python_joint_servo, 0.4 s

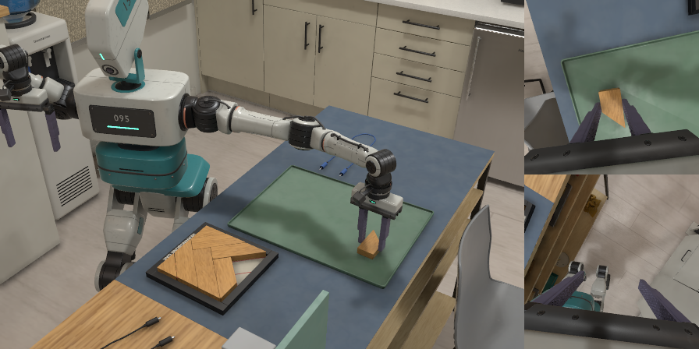R joints -26 135 66 111 -42 98 -120, 317 -196 254, 0 0 -100, 0 -100 0, 128. L joints 76 82 -57 40 74 -100 -69, 310 765 33, 0 0 -100, -42 -91 0, 50. Torso joints 204. Base. Camera 1632 728 1120, -82 -17 -55, -19 98 -1
right.servo_j([-0.451, 2.363, 1.150, 1.940, -0.725, 1.712, -2.090])
right.gripper.move(0.128)
left.servo_j([1.321, 1.428, -0.998, 0.692, 1.295, -1.750, -1.200])
left.gripper.move(0.050)
torso.move(0.204)
base.move(0.000, 0.000, 0.000)

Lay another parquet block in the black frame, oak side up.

right.servo_j([-0.451, 2.362, 1.150, 1.941, -0.725, 1.712, -2.090])
left.servo_j([1.345, 1.424, -0.991, 0.688, 1.270, -1.770, -1.205])
left.gripper.move(0.038)
